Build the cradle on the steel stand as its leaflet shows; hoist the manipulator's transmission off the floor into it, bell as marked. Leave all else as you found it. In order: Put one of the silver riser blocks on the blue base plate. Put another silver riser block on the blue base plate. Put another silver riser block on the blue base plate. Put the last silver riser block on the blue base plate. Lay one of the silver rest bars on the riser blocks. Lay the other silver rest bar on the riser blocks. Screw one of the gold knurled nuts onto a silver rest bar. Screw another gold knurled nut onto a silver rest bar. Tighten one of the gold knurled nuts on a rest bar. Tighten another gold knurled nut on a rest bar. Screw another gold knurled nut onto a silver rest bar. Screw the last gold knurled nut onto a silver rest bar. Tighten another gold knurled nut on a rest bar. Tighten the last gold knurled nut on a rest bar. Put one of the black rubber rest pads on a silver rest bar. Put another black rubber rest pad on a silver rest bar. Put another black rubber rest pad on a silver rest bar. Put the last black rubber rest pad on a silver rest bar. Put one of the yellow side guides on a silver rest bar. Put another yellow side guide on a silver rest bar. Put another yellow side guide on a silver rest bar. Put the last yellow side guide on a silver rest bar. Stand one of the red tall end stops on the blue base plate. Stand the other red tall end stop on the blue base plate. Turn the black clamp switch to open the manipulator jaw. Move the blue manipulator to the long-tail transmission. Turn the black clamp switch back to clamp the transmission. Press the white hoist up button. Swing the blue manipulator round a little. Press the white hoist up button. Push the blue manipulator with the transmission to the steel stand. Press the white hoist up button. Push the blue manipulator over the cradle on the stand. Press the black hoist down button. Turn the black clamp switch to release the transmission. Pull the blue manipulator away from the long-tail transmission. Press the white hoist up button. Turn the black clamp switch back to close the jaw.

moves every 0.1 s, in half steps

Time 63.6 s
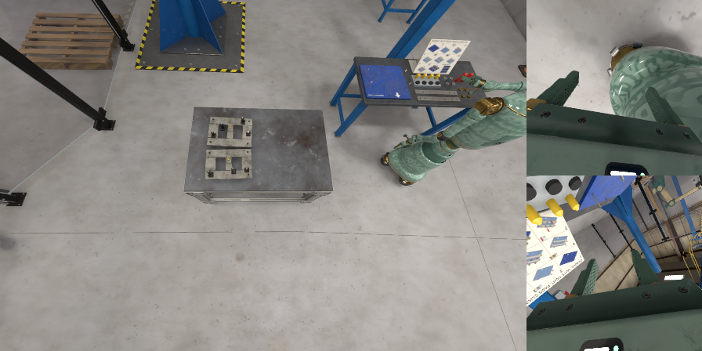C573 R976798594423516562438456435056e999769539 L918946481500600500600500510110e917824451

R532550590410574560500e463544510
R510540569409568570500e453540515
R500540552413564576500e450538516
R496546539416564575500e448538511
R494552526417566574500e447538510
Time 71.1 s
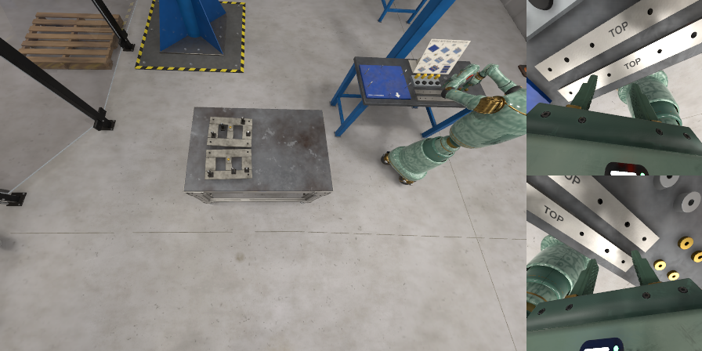C573 R999827591500600501564499577056e999786545 L967827586500600500578500437054e916789536

B514487495
B516484495
B518482494
B520481493
B521480493
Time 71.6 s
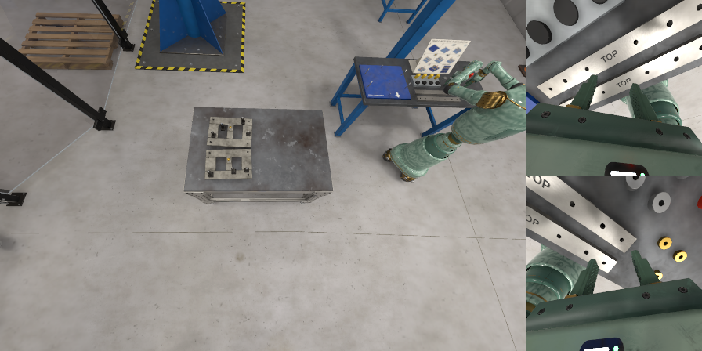C573 R999827601500600500565500576056e999786553 L978827598500600500576500435054e926789548

B522479493
B523478493
B523477493
B523477493
B524478493
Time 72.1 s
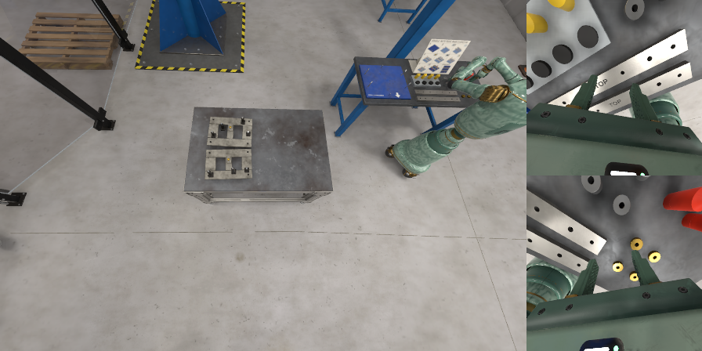C573 R999827614500600500567500574056e999786564 L993827612500600500574500433054e939789563

B523479493
B521479493
B520480493
B519482494
B517483494
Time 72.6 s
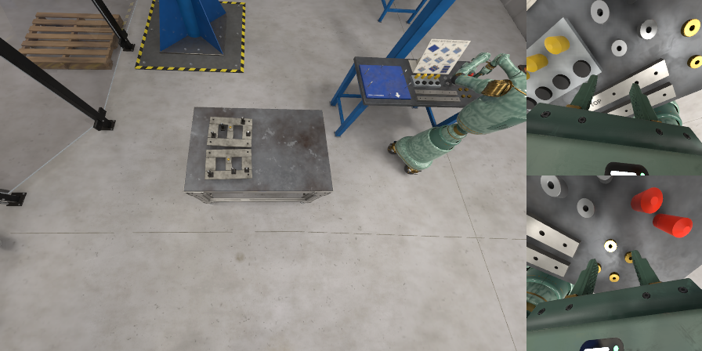C573 R999827625500600500569500572056e999786574 L999827624500600500573500431054e952789577

B515485495
B513488496
B510490497
B508493498
B505496498
